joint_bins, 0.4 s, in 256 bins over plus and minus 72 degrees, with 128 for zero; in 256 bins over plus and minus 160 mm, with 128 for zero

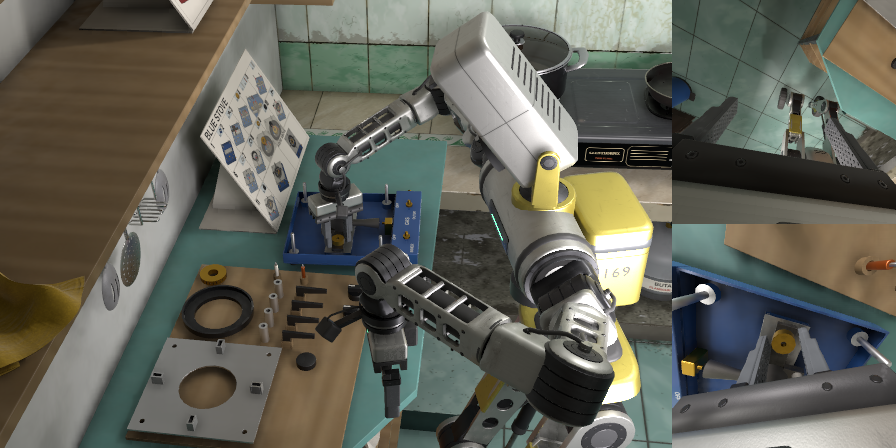R joints 38 84 -58 105 -100 72 -86, 349 -434 53, 0 1 -100, 95 30 0, 36. L joints 146 59 -125 121 -60 90 -127, 340 250 321, 0 0 -100, 0 -100 0, 110. Torso joints 414. Base. Camera 467 1188 1338, -6 -79 -61, -99 11 -5

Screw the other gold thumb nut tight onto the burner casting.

128 128 129 128 128 129 42 84 128 128 128 128 128 128 128 255 128 128 128 128
